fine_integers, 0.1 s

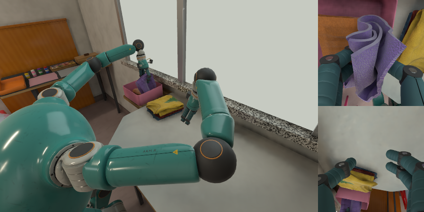R 563 -203 135, 10 32 -94, -98 -15 -15, 49, tips 0 -34 145, 12 32 147, -12 33 147. L 655 267 132, 0 -19 -98, 0 -98 19, 7, tips 0 12 144, 12 -12 146, -12 -12 146. Base. Camera 106 -582 598, 49 66 -56, 77 -64 -8
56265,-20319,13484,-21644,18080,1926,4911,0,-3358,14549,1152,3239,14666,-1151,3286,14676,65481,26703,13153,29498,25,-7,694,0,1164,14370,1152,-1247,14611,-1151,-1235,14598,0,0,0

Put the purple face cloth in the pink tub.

56268,-20293,13498,-21645,18081,1920,4937,0,-3355,14552,1152,3206,14668,-1152,3265,14680,65415,27382,12062,29108,26,-27,0,0,329,14021,1151,-422,14290,-1152,-413,14281,-1,2,0
